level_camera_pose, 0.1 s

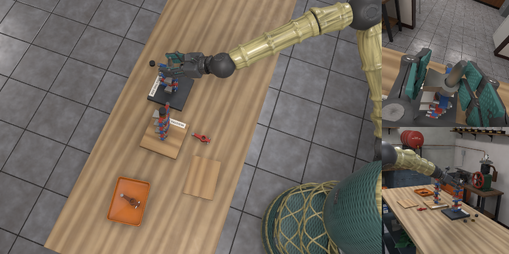R -38 1137 699, -82 50 29, 33 0 94, 53. Camera 1364, 4 93 37, 100 -4 0
R491784425418550529533500594053

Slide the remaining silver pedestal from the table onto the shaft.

R490784425418550529533500594068
